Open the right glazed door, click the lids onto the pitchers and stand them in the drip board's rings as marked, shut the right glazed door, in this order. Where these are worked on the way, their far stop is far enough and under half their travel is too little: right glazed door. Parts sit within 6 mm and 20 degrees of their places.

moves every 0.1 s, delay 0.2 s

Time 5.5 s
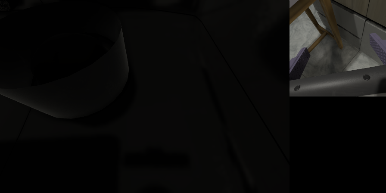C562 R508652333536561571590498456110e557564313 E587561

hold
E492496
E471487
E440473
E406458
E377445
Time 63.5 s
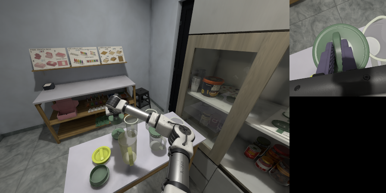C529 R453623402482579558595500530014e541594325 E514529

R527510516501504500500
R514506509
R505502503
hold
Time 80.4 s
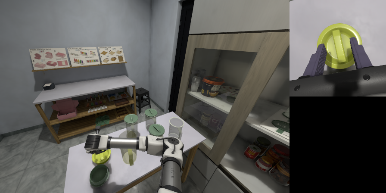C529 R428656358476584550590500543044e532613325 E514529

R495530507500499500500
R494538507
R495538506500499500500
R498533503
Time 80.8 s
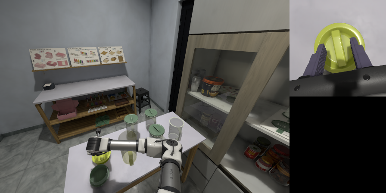C529 R426668360476584549590500544044e530617324 E514529

R500525501
R500514500
R500505500
hold
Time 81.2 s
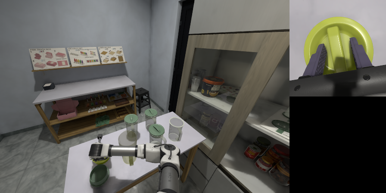C529 R425677360476584549590500544044e529622322 E514529

R500499500500500500460
R500500500500500500460
R500500500500500500460
R500500500500500500466
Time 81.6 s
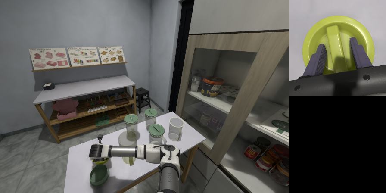C529 R425677360476584549590500544034e529622322 E514529

hold
hold
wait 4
R500484500
R500466499
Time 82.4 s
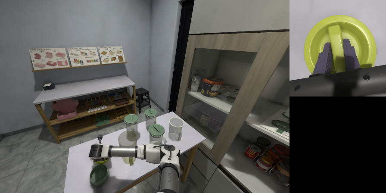C529 R425677360476584549590500544021e529622322 E514529

R501452497500501500500
R502447496
R503444495500501500500
R505443494500502500500
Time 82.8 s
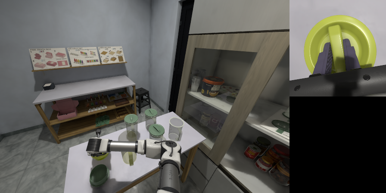C529 R426660360476583550590500544021e530615325 E514529

R508443494
R512445494500502500500
R519447495
R527452495500502500500
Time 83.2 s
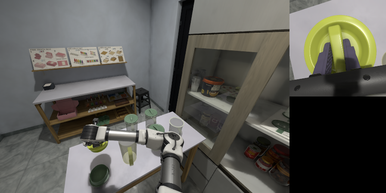C529 R430633357477583550591500541021e531604327 E514529

R539465497499502500500
R549480500500503500500
R555494503500504500500
R554503504500505500500
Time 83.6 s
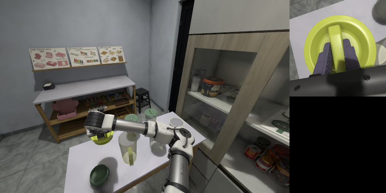C529 R447620356479583551593500538021e544597323 E514529

R545507503500506500500
R533508501500506499500
R518506501
hold
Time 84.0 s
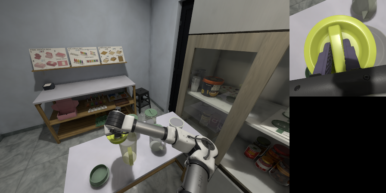C529 R463622357482583553595500531021e559601314 E514529

hold
R500500500
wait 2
R509500502
R518501504
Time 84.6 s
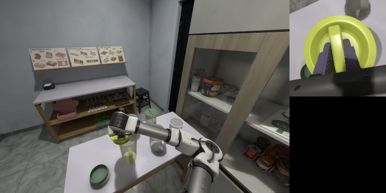C529 R465623357483583553595500530021e560601313 E514529

R520504505
R516506504
R509508502
R503508500
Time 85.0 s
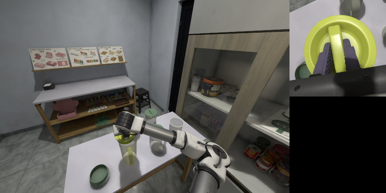C529 R473625359483583553595500530021e566603308 E514529

R500508500
R500508500
R500506500
hold
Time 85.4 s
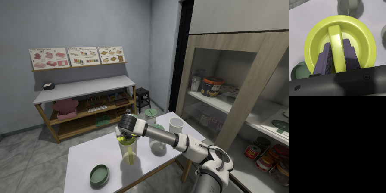C529 R473628359483583553595500530021e567605306 E514529

hold
hold
R500505500
R500511500
R500514500
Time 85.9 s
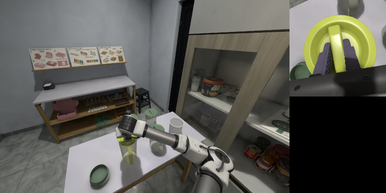C529 R473629359483583553595500530021e567605306 E514529

R500514500
R500514500
R500513500
R500512500
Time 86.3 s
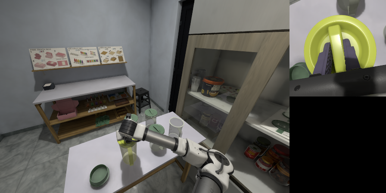C529 R473634359483583553595500530021e567608305 E514529

R500511500
R500507500
R500502500
R500498500
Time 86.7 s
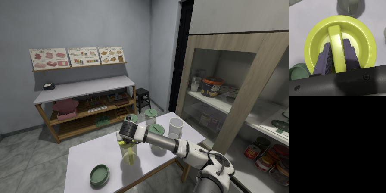C529 R473635359483582554595500530021e567609305 E514529

R500494500
R500493500
hold
hold
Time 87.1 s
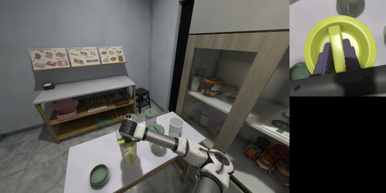C529 R473633359483583552595500530021e567607305 E514529

hold
R500503500
R499505500500500500524
R499504500
hold
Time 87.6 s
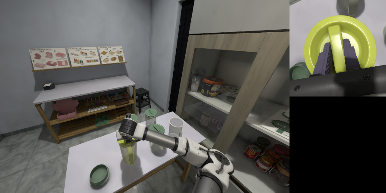C529 R473634359483583553595500530021e567608305 E514529

hold
hold
hold
hold
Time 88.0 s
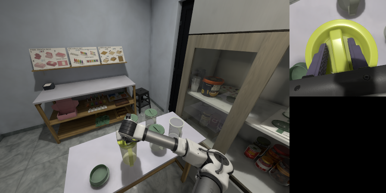C529 R473634359483583553595500530045e567608305 E514529

hold
hold
hold
R500484499
R500468498500498499503
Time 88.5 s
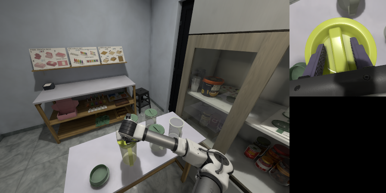C529 R473634359483583553595500530045e567608305 E514529

R497460494504484494500
R493461489508469489518
R490467485511460486500
R486476483513456486518e510486491
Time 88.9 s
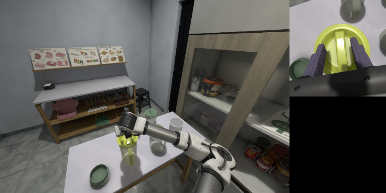C529 R471620357478582553586490550057e568598306 E514529

R484485482515456486500e510494490
R483490482516456486510e509497491
R481494482517456486500e507500493
R480498482518456487509
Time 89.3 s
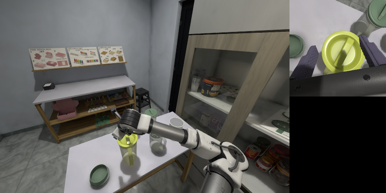C529 R465612349462577551536462585086e572593303 E514529

R479504481520457488500
R479508481521458489509
R479512481523458489500
R479515481524459490506
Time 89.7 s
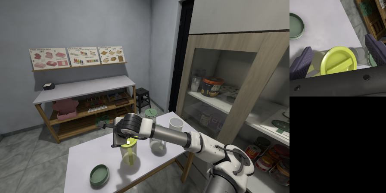C529 R456613341445572543474437573104e574595300 E514529

R479520481526460491500
R479523482527460492500
R480528483529462493500
R482532483531463494500
